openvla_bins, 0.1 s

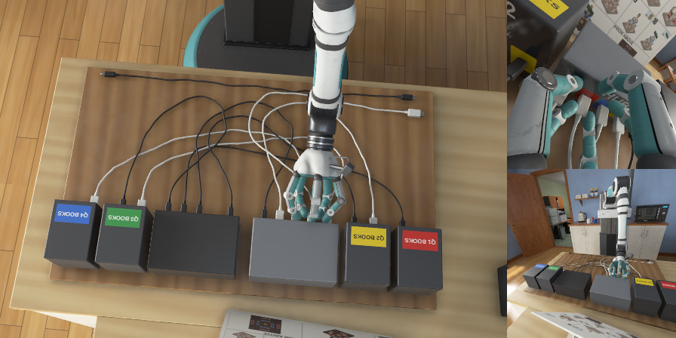R 131 104 1374, -11 99 9, -94 -13 32, 45, tips 0 -32 145, 26 -9 142, 19 26 146, -19 19 143, -26 -9 143. Base. Camera 1412, 0 -31 -95

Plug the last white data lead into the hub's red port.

128 125 128 128 128 128 80 128 129 128 124 129 128 127 127 128 132 135 132 128 121 131 128 128 128
